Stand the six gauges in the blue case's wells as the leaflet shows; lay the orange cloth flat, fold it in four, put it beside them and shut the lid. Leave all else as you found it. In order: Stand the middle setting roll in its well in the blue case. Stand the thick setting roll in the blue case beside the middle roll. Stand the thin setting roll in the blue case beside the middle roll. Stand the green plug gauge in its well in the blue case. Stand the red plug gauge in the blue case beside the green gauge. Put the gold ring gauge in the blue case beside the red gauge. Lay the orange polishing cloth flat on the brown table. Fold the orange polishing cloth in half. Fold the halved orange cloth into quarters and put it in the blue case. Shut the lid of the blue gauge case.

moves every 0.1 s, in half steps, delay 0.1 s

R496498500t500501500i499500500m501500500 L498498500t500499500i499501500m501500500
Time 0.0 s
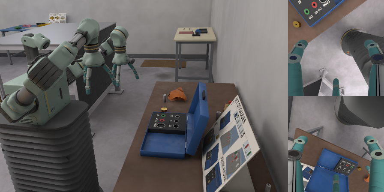C524 R444601506500600500524500597142t500418647i571541647m429541647e415567447 L467619570500600500476500403142t500582647i571459647m429459647e452581635

R495502493500494500500t500509500i492496500m508496500 L505502509t500491500i492505500m508505500
R492508485500488500500t500512500i490494500m510494500 L516510520500502500500t500488500i490506500m510506500
R489516475500478500500t500511500i491494500m509494500 L532520538500504500500t500489500i490505500m510506500
R485522466500470500500t500508499i491495499m509495499 L547528553500506500500t500492500i491505500m509505500
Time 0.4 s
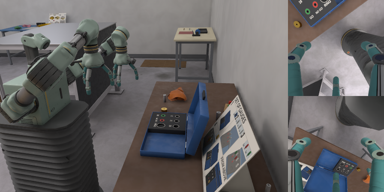C524 R443602504500600500520500598128t500428647i562536647m438536647e414568446 L469620572500600500476500403128t500572647i563464647m437464647e452582636

R482528460500462500500t500506500i491495500m509495500 L556534562500508500500t500494500i490505500m510506500
R479532453500458500500t500505500i491495500m509495500 L559536567500508498500t500495500i490506500m510506500
R477534451500456500500t500506500i490494500m510494500 L561538569500508498500t500495500i491506500m510505500
R477536449500454500500t500507500i490494500m510494500 L561538569500508498500t500493500i490506500m510506500
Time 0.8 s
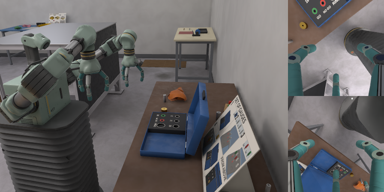C524 R441607498500600500497500600108t500436647i552530647m448530647e412571439 L479626583500600500471500404106t500564647i551470647m449470647e450586643

R477536449500454500500t500508500i490494500m510494500 L561538569t500492500i490506500m510506500
R477534449500454500500t500508500i490494500m510494500 L561538569500508500500t500492500i490506500m510506500
R477534449500454500500t500508500i490494500m510494500 L561538569502508500500t500492500i490506500m510506500
R477534449500454500500t500508500i490494500m510494500 L561538569502508500500t500492500i490506500m510506500
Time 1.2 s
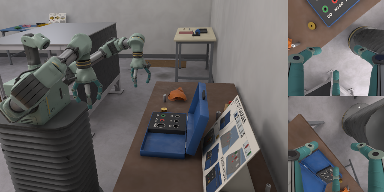C524 R437614488500600500466500594080t500446647i539523647m461523647e405577429 L492634596499600499466499406080t500554647i539478647m461478647e448591649

R477536449500456500500t500508500i489494500m511494500 L561536567500508498500t500491500i489506500m511506500
R477536449500456500500t500511500i489494500m511494500 L561536569500506498500t500489500i489506500m511506500
R477534449500454500500t500512500i494497500m506497500 L561538569500508498500t500488500i490505500m509505500
R479534450500454500500t500512500i495497500m505497500 L559538569500508498500t500488500i495503500m505503500
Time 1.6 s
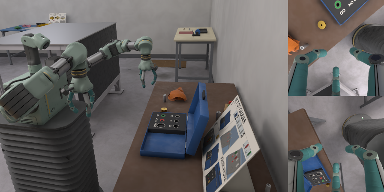C524 R434620480500600500445500584057t500456647i528517647m472517647e401581423 L501640607499600500463499407057t500544647i528484647m472484647e447594651

R479534450500454500500t500512500i497498500m503498500 L561538569500508498500t500487500i496502500m503502500
R477536449500454500500t500502499i496497499m504497499 L561536569500508498500t500498499i497502499m503502499
R477534449500454500500t500506498i489494496m511494496 L561536567502506498500t500495498i492505497m508505497
R477536449500454500500t500502499i498499499m502499499 L559536567502508498500t500495500i500500499m501500500
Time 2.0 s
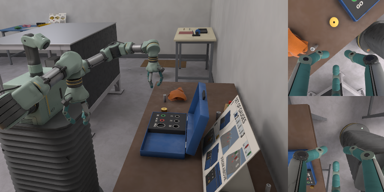C524 R430627471500600500424500565043t500467646i524514647m476514647e393585416 L512647619500600499458499409042t500533647i523487647m477487647e449597650

R477534449500454500500t500508499i493496498m507496498 L559538567502508500500t500493499i495503498m505503498
R477536449500454500500t500501501i505503502m495503502 L559538569500508500500t500490498i490506496m510506496
R479534450500454500500i501500500m499500500 L554540560500506498500t500499500i503498501m497498501
R479536450500454500500t500500501i505503502m495503502 L543544549500504498500t500501501
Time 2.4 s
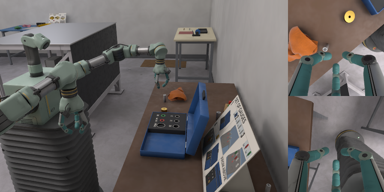C524 R427633462500600501409500541034t500472646i520512645m480512645e385590410 L523655631499600500454499411024t500524645i516491644m484491644e454600645

R479534450500454500500 L527544533m492495503
R477534451500454500500 L514542518500502498500
R477534451500454500500 L503530506
R477534451498454500500
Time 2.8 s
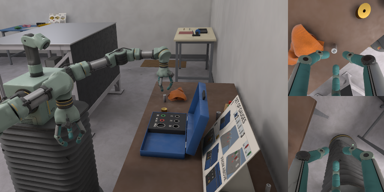C524 R424640454500600501401499515039t500472646i524514647m476514647e376595405 L529663637500600499452499412037t500527646i523487646m477487647e458605640

R477534449500454500500
R479534450500454498500
R479534452500456498500
R481532456500460500500
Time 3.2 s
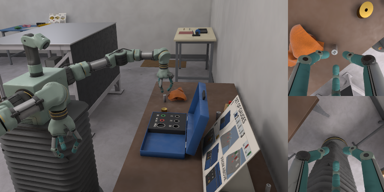C524 R420646445500600501401500487039t500472646i524514647m476514647e367601402 L529664637500600500452500412038t500527646i523486646m477487647e458607641

R484526464498466500500
R487520470500472500500
R490512481500480500500
R493506489
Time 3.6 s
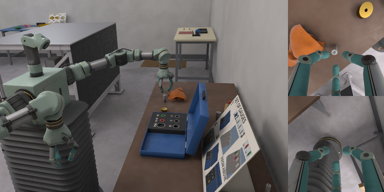C524 R418651438500600500406500467039t500472646i524514647m476514647e360605400 L529664637500600500452500412038t500527646i523486646m477487647e458607641

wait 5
R498496500 L496496500
R496494500 L494494501
hold
hold
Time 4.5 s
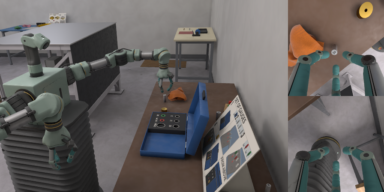C524 R417651437499600500407500464039t500472646i524514647m476514647e359606400 L528664637500600500452500412038t500527646i523486646m477487647e457606641

L496498500
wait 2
L502514500
L506528503502500500500
L508544503
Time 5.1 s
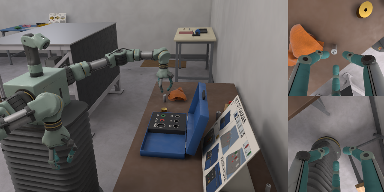C524 R417651437500600500407500464039t500472646i524514647m476514647e359606400 L528664637500600500452500412038t500527646i523486646m477487647e457607641

L506546503
L502544500
R498498502 L498538500500500500500
L498524500
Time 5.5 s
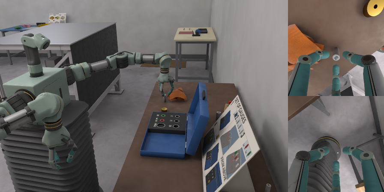C524 R417651437499600500407500464039t500472646i524514647m476514647e359606400 L530672637500600501452500412038t500527646i523486646m477487647e459611639

hold
L498500500
hold
hold
Lt500492500i494504500m507504500
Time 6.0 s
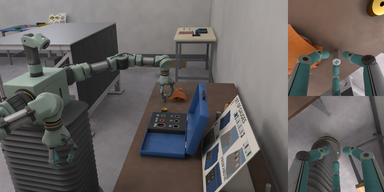C524 R417651438500600500407500464039t500472646i524514647m476514647e359606400 L530676637500600500452500412038t500527646i523486646m477487647e459613639

Lt500489500i490506500m510506500
Lt500490500
Lt500497499i496502499m505503498
Lt500494497i493504496m508505495
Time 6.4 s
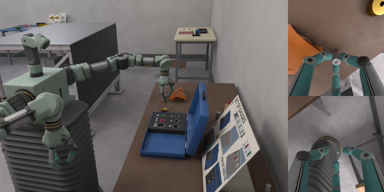C524 R417651438500600500407500464039t500472646i524514647m476514647e359606400 L530676637500600500452500412019t500517647i515491646m485491647e459613639

Lt500495497m507504496
L496486500t500496498i496502498m504503498
L496468500t500496498i495502498m505503498
L496438498
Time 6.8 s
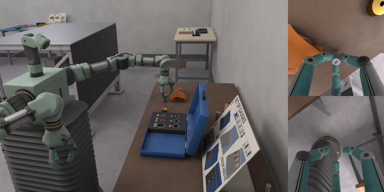C524 R417651438499600500407500464039t500472646i524514647m476514647e359606400 L530675637500600500452500412016t500516646i514492645m486492646e459613639

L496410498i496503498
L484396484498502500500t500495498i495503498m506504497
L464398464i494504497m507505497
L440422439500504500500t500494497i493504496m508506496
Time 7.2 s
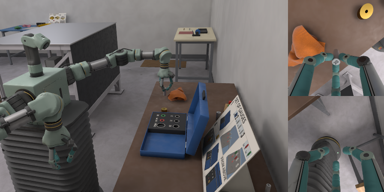C524 R417651438499600500407500464039t500472646i524514647m476514647e359606400 L528659635500600500452500412016t500516645i514492645m487492646e457603640

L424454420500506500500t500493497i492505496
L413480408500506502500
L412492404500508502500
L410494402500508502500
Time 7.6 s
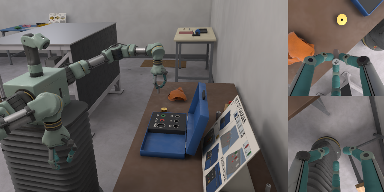C524 R417651438500600500407500464039t500472646i524514647m476514647e359606400 L517653622500600500449500414015t500516645i514493645m486492646e452600648

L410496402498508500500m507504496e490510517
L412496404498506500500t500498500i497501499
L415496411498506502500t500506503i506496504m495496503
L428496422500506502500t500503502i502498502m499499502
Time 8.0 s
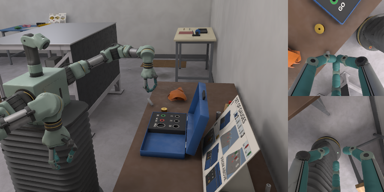C524 R417651438499600500407500464039t500472646i524514647m476514647e359606400 L500652603500600500445500416002t500510644i508496642m493497642e449600652

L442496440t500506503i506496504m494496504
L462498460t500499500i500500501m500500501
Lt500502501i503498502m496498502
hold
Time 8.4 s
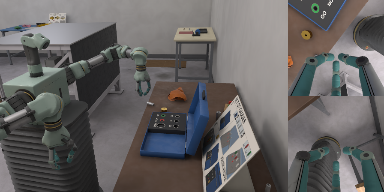C524 R417651437500600501407500464039t500472646i524514647m476514647e359606400 L492652595500600500443500418010t500514646i512494645m489494645e450600651

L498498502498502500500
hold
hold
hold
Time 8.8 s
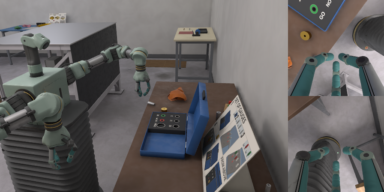C524 R417651438500600500407500464039t500472646i524514647m476514647e359606400 L492652595500600500443500418014t500515646i513493646m487493646e450600651

hold
hold
L499500508498494498500t500506500i505497500m495497500
L502500516494486495500t500511500i509495500m490494500
L505504531489476493500i509495500
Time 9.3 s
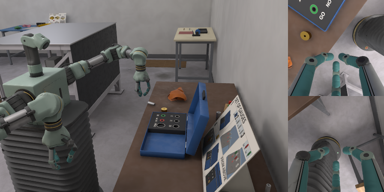C524 R417651438500600501407500464039t500472646i524514647m476514647e359606400 L492652595500600499443500418016t500517646i514492646m486492647e449600651

L508506539485468490500m494496500
L511508547483462490500
L513508550481460488500
L513508552481460488500
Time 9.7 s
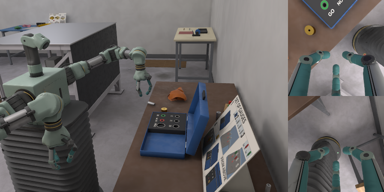C524 R417651438500600500407500464039t500472646i524514647m476514647e359606400 L494654601507599491461494408036t500526646i522487646m478487646e443606660

L511510551481460488500
L511508549481460490500
L511508549479460490500
L513508550477460491500
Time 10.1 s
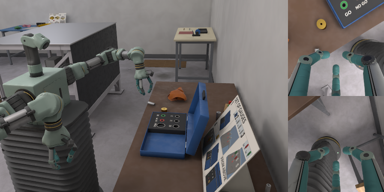C524 R417651438500600500407500464039t500472646i524514647m476514647e359606400 L496656609515597484481487403036t500526646i523487646m478487646e437610666

L511510549477460491500
L511510549477462493500
L511508549475462493500
L511510547473462493500
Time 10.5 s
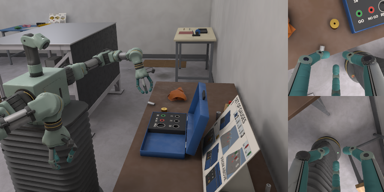C524 R417651438500600500407500464039t500472646i524514647m476514647e359606400 L499658617525594475503474404036t500526646i523487646m478487646e428615673

L511512545472462495500
L510516541472464495500
L508520537472464497500
L505526531470464497500
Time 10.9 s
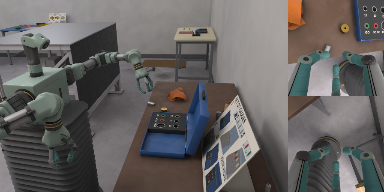C524 R417651438500600500407500464039t500472646i524514647m476514647e359606400 L502660625535588467523458412036t500526646i523487646m478487646e420618678

L503530524470466499500
L502534518468466499500
L501538514468466499500
L497542508468468499500
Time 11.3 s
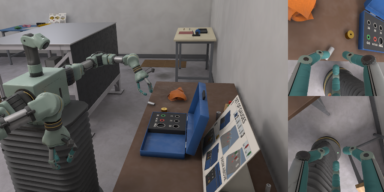C524 R417651438500600500407500464039t500472646i524514647m476514647e359606400 L503665630543581460540443428036t500526646i523487646m478487646e413620681

L498542504470470499500
L496536502476476499500
L498526502482482500500
hold
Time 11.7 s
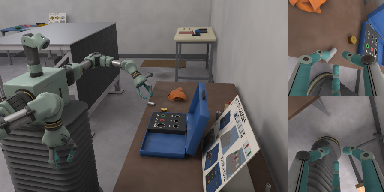C524 R417651438500600500407500464039t500472646i524514647m476514647e359606400 L503673631552572454552431450036t500526646i523487646m478487646e407621683

L498504500
hold
hold
hold
hold
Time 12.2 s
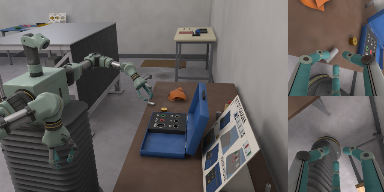C524 R417651438500600500407500464039t500472646i524514647m476514647e359606400 L503674631553571454553429453036t500526646i523487646m478487646e407621683

hold
L500496498
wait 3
L498508498
L500518496498500500500
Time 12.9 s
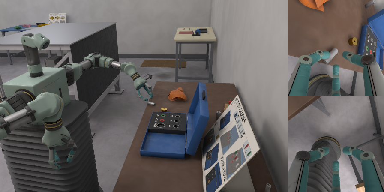C524 R417651438500600500407500464039t500472646i524514647m476514647e359606400 L504674630553571454553429453036t500526646i523487646m478487646e407621683

L503530494
L505532492
L505532492
L505528492
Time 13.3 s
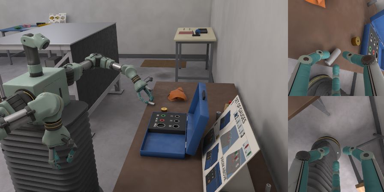C524 R417651438500600500407500464039t500472646i524514647m476514647e359606400 L504680629553571453553429454036t500526646i523487646m478487646e409622682

L500520496
hold
hold
hold
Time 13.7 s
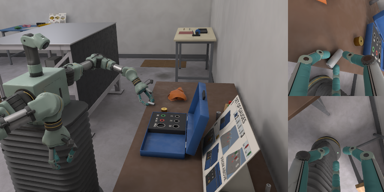C524 R417651438500600500407500464039t500472646i524514647m476514647e359606400 L505683629553570453553429454036t500526646i523488646m478488646e410623682

Lt500497501i497500501m503501501
Lt500496501i496501501m504501501
Lt500496500
Lt500494500i495501500m505502500
Lt500494500i495502500m505502500
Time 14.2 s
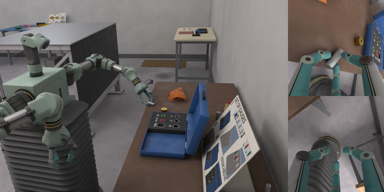C524 R417651438500600500407500464039t500472646i524514647m476514647e359606400 L505683629553570453553429454028t500523647i520490647m481490647e410623682

Lt500495500i495502500m505502500
Lt500494500i499500500m505502500
Lt500494500m501500500
Lt500494500m500499499
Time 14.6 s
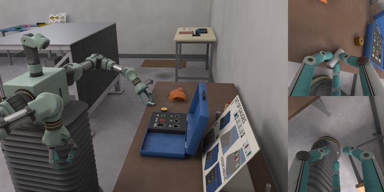C524 R417651438499600500407500464039t500472646i524514647m476514647e359606400 L505683629553571453553429454020t500517647i517491647m484492648e410623682

Lt500497498i492503497m507504497
Lt500495497i488506495m512506495
Li489506495m511506495
L498494500t500495497i489505495
L498478500t500494497i488505495m512504495
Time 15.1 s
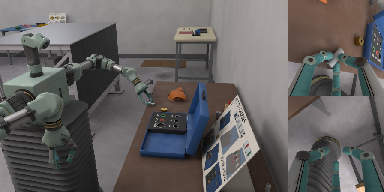C524 R417651438500600500407500464039t500472646i524514647m476514647e359606400 L505683629553570453553429454016t500514647i516492647m485493647e410623682

L500460498502502500500i487505494m513505494
L502446498508506503500t500495497i486506493m514505493
L506442497515514508500t500496498i484506492m516506492
L509454495525520511500t500495497i483507491m517506491
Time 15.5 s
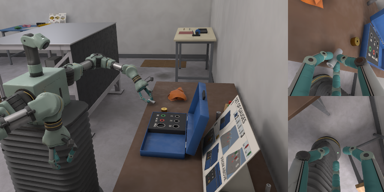C524 R417651438499600500407500464039t500472646i524514647m476514647e359606400 L505677629551572454553431451014t500510644i516493647m485493647e410622682

L511466491531526513500i481507490m518506490
L511476491535528516500t500494498i480507490m519507490
Re502498500 L511480491534528518500t500494497i479507489m520507489e570484465
L513482491532530518500t500493497i478508488m522507488
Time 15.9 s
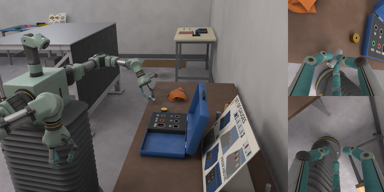C524 R417651438499600500407500464039t500472646i524514647m476514647e359606400 L507672628536585462549448430013t500510644i516493647m486493647e421621677

L511482491532530520500t500493496i477508487m523507487
L511482493530532519500
L511482491528532521500
L513482491528534521500m523507487
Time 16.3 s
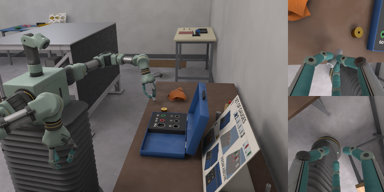C524 R417651438499600500407500464039t500472646i524514647m476514647e359605400 L509670627520594474538468413012t500509644i516493646m486493647e433617670

L511486491528534521500i477507487
L511488491530534517500t500494497i476507487m523506487
L509494493531532511500
L509498491534532506500t500495497i477507487
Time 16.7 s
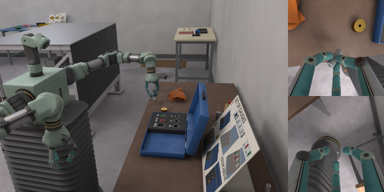C524 R417651438499600500407500464039t500472646i524514647m476514647e359605400 L511668626506599486524485404012t500509644i516492647m486493647e441613663

L507504493534532502500
L507506493536534500500i477506487
L507508493536534498500t500495498
L507508493537532496500t500496498i476506487m524505487
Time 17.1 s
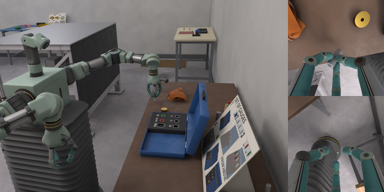C524 R417651438500600500407500464039t500472646i524514647m476514647e359605400 L512670625503600506505506400012t500509644i516492646m486493647e447609656

L505508492535532496500
L505508492534532498500
L505508492534532498500t500496498
L505508494534532498500
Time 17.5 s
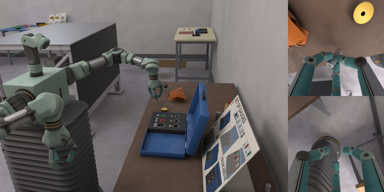C524 R417651438500600500407500464039t500472646i524514647m476514647e359605400 L514672624508596526486527405012t500509644i516492646m486493647e451606650

L505508494532530497500t500497499
L504506496526524499500
L502504496518518498500
L500500498510510499500
